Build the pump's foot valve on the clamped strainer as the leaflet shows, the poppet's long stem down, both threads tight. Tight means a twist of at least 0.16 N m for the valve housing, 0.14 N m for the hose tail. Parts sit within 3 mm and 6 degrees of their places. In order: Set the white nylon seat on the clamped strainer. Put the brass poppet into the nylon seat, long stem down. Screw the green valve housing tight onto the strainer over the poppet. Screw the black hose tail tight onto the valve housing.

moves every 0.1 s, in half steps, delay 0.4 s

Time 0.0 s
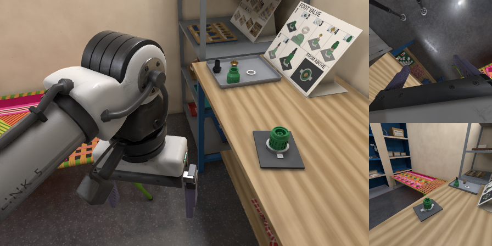C538 R479584310499600500402500518110e437549234

hold
B501501500
B502503499
B504505497
B507508496
B509511495
B511513493
B513516492
B516518491
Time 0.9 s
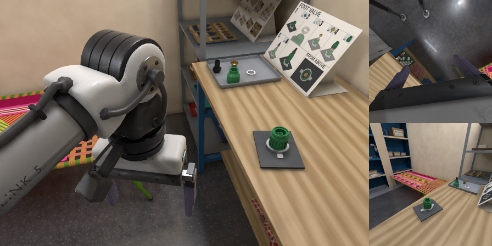C538 R479584311499600500402500518110e436549235

B518521490
B520523488
B521525487
B523527486
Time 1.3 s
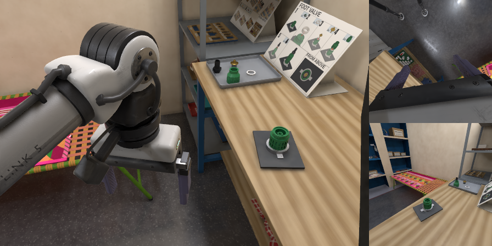C538 R477584317499600500402499520110e432549242

B525530485
B527532484
B529533484
B530535483
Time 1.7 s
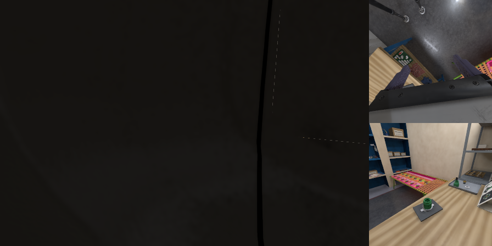C538 R473584328499600500403500523110e426549255

B532536481
B533538480
B534539480
B535541480
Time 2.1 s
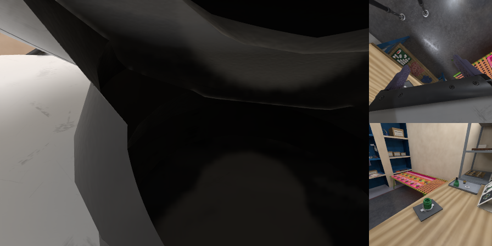C538 R469584344499600500404500528110e419549273

B536542479
B537543479
B538543478
B538544478
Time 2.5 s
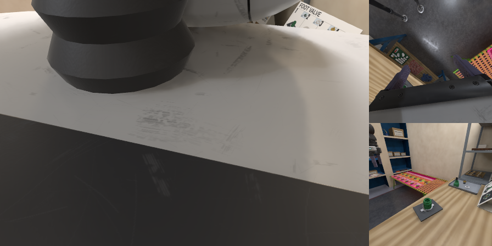C538 R465584363499600500406499534110e410549295

B539544477
B539545477
B539545477
B539545477
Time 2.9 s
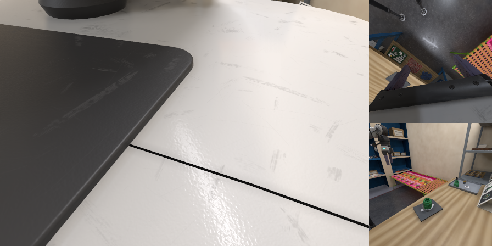C538 R461584385499600500408500540110e403548321

B539545477
B539545478
B539545478
B538544478
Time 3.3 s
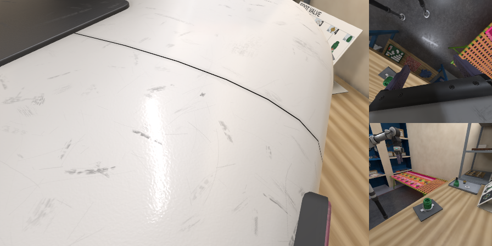C538 R459584408499600500411500546110e396548348

B537543478
B537542479
B536541479
B535540480
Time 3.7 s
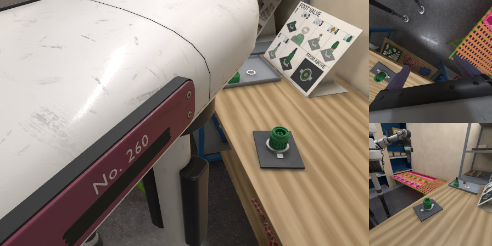C538 R459584432499600500414500552110e392548376

B533539480
B532537481
B531535482
B529534483
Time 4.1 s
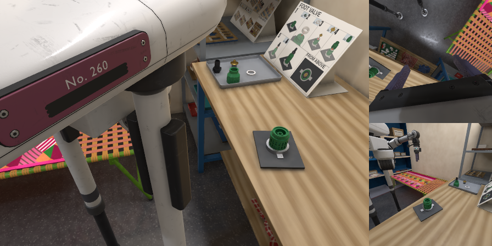C538 R460584454499600500418500557110e390548403

B528533484
B526531485
B524528486
B522526486
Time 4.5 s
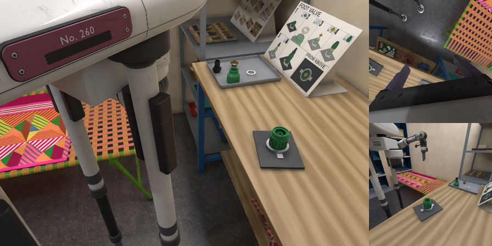C538 R462584473499600500421500562110e389548426

B521524487
B519522489
B517519491
B514517492
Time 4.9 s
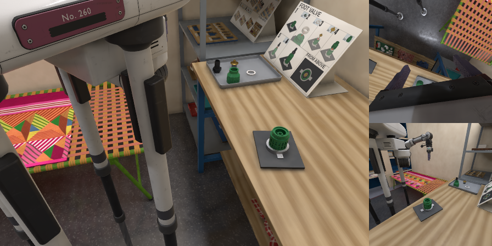C538 R464584489499600500424500565110e389549445

B512514493
B510512494
B508510495
B506507496
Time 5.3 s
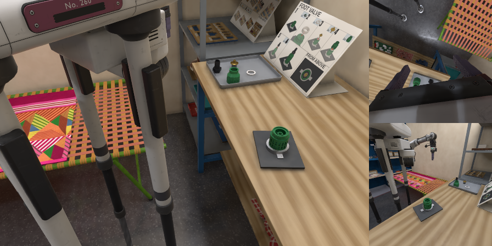C538 R467584500499600500427500568110e390549459

B503504498
hold
hold
hold
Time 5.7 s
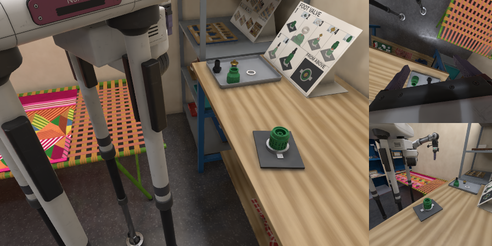C538 R468584506499600500428500569110e391549467

hold
R505502501500500500460
R527512507500500500460
R556526516499500498460
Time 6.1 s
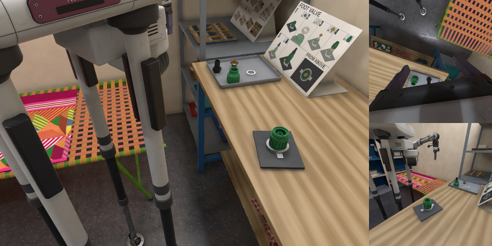C538 R469584507499600500428500570110e391549468

R582538524
R598546528
R608550529e575514599
R611550530e584522599
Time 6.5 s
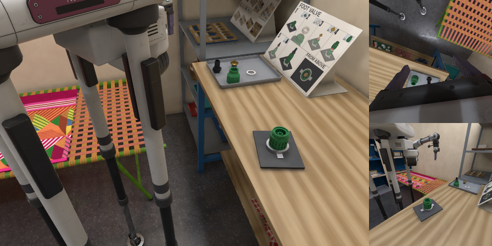C538 R471585508499600500428500570110e392548470

R612552531502500499462e590514586
R612550531e594506572
R612550531e597512566
R612550531e600518559
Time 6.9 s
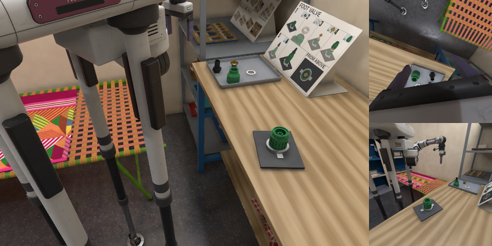C538 R491595514499600499428500570096e406548488

R612552531e603522553
R610550532e605524544
R612550531501500497500e606530537
R612552531e606534530
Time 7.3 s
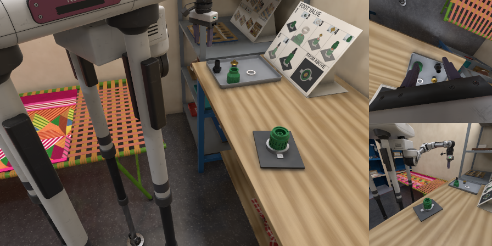C538 R515606521499600500428499570058e426550505

R610552532e608536522
R607550532e606538514
R598548528e599536506
R587550525e589536501
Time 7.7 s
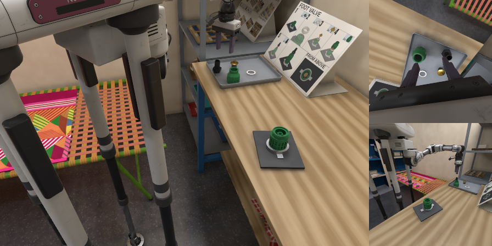C538 R539617527499600500428500570058e450556515

R566552521e569536499
R546552515
R524546509
R509538504
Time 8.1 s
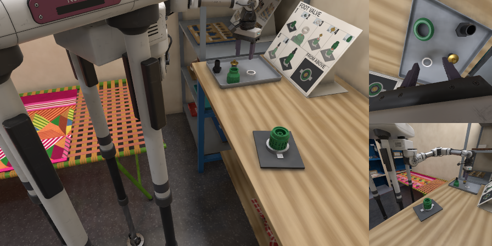C538 R561628534499600500428500570058e473563519

R503520501
hold
R500500500
hold
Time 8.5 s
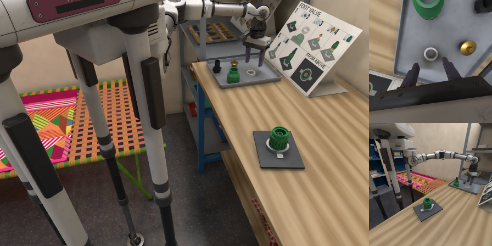C538 R572639537500600500428500570058e484571518

R497502499
R491510496
R484520493
R487524494
R492524495
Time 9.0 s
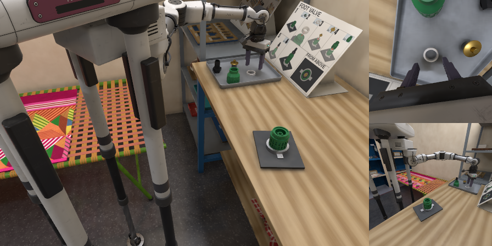C538 R572641537500600500428500570058e484572519

R496522498e503504501
R500516500
R501508502
hold
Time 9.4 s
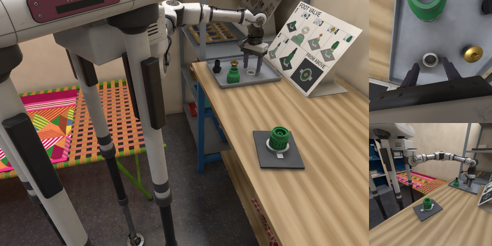C538 R570645536500600500428500570058e482574519

hold
R500500500500500500460
R500500500500500500460
R500500500500500500460
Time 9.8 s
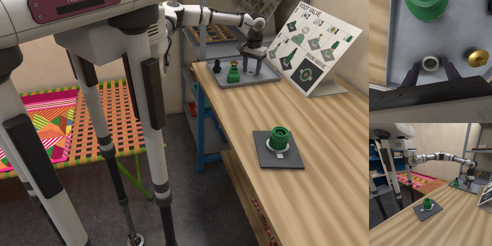C538 R570648536500600500428500570058e482575519

hold
R500500500500500500460
R500500500500500500490
R500500500500500500490
R500500500500500500490
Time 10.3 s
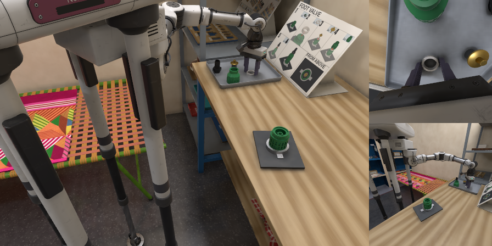C538 R570648536500600500428500570041e482575519

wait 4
R500472496
R499444487
R497432455
R496440419498500501500e488454495
R494458396
R494474387
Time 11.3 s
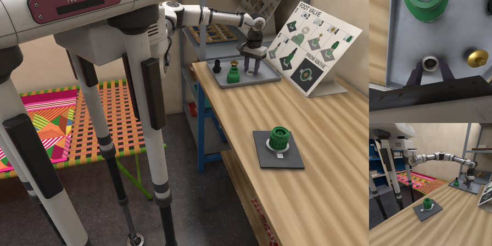C538 R570646536500600500428500570041e482574519

R493482383e504478495
R494482380e512474493
R494482380e518476492
R494484380e524480490
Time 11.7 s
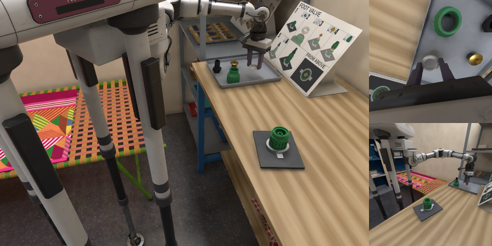C538 R569634521500600500428500570041e479565519

R493484383498500501500e532480488
R493482383e540480485
R495482382e545478482
R495484382
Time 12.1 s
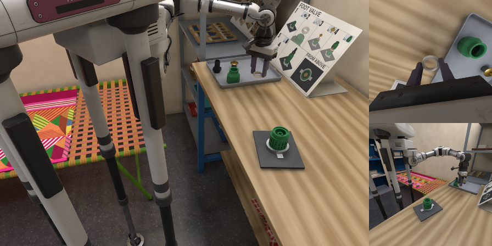C538 R568630495500600501428500570041e481560517

R493482383
R493482383498500501500
R493482383e572512473
R494482385e579514465
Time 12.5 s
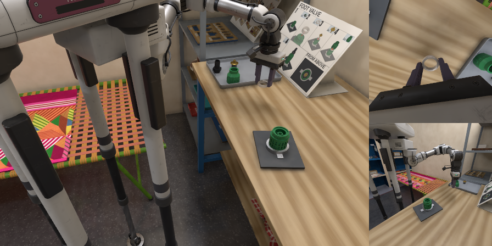C538 R567626469500600500428500570041e489555514

R495484386e576496455
R495484389e573484447
R494488396e567482444
R495492410e564506451
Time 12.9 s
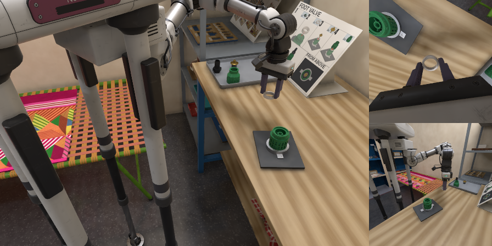C538 R566622444500600500428500569041e503554508

R497504425e560534460
R498516441
R498526466
R499528487
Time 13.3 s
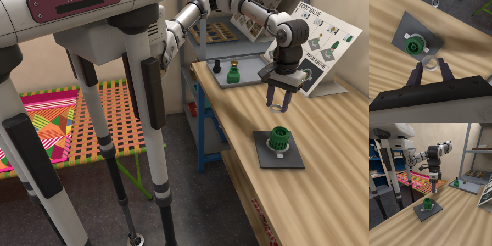C538 R565619420500600500428500570041e519551497

R498520497
hold
hold
hold
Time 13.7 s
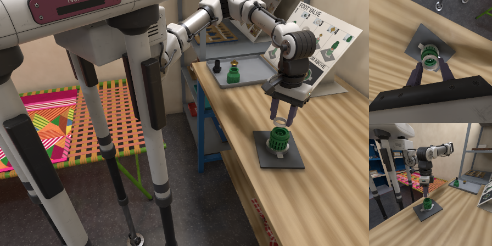C538 R565622407501600500428500569041e529556490

R503502501501500502500
R505506504
R507508503
R507508503
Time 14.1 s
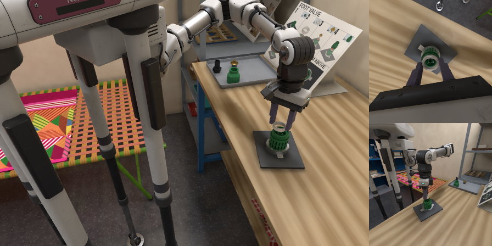C538 R565624406501600500428501570041e530558490

R507508503
R507510503
R507510503
R504510502
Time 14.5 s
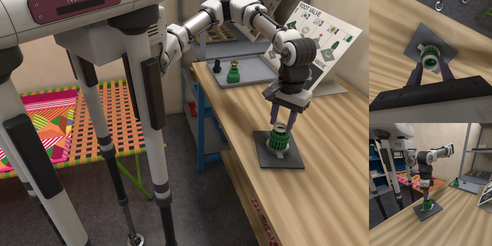C538 R566625407500600500428500570041e530558490

R500510500
R500510500
R500508500
R500508500
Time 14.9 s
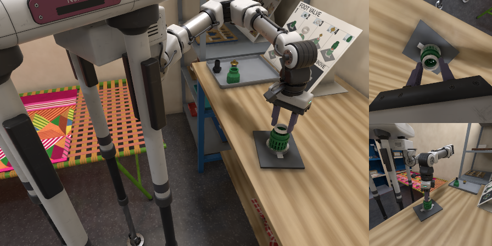C538 R567627408500600500428500569041e531560490

R500508500
hold
hold
R500500500
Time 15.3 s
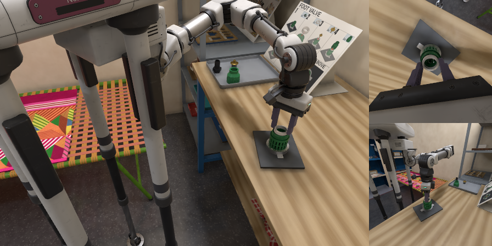C538 R567629408500600500428500570041e531561490

R500498500500500500513
hold
hold
hold
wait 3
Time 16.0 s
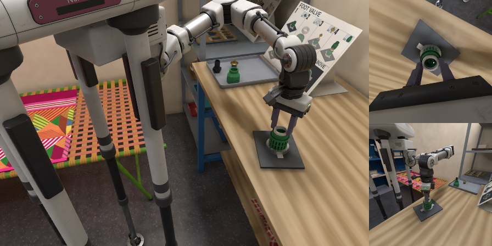C538 R567630408500600500428499570041e531561490

hold
R499476517
R497456539500500500475
R494464576e440484552
R491484606e418494570
R489496623e406504572
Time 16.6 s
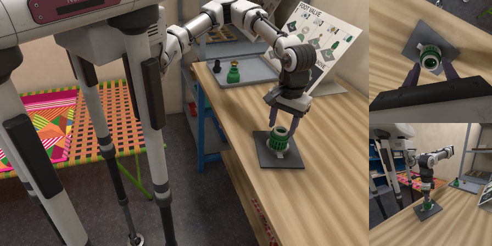C538 R567630408500600500428500570054e531561490

R488502625500500500500e403512564
R488504625e403514555
R489504627e403516548
R489504627e407514539
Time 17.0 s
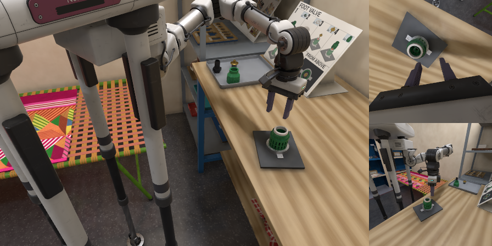C538 R565623423500600500428500570038e519558500

R490504624e412514531
R490504624502500499500e418514523
R489504627e424512517
R489504627e433512512
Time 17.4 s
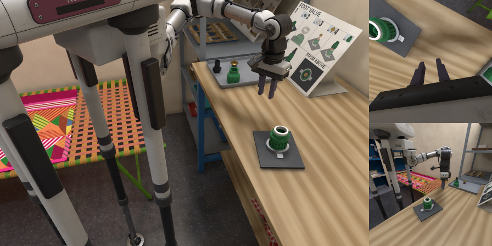C538 R563623450500600500428500570029e497562513

R489504627e442512509
R491504626e450512506
R491502626e458510504
R488504625e469510502
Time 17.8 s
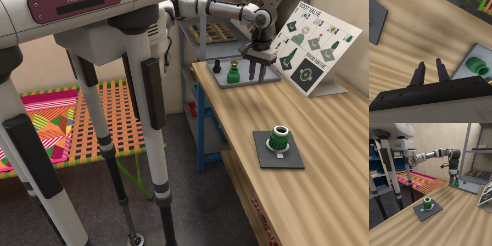C538 R560624478500600500428500570029e479565518

R488504625e478508502
R491504626502500499500e487508501
R490504624e498508501
R491506615e505510501
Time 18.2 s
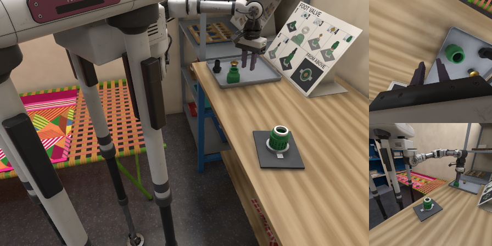C538 R557625505500600499428500570029e468568520

R493510602e510510501
R495522582
R496532560
R499536533
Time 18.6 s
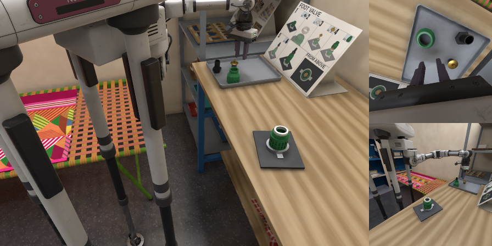C538 R554626533500600499428500570029e465570520

R500534512
R501522502
hold
hold
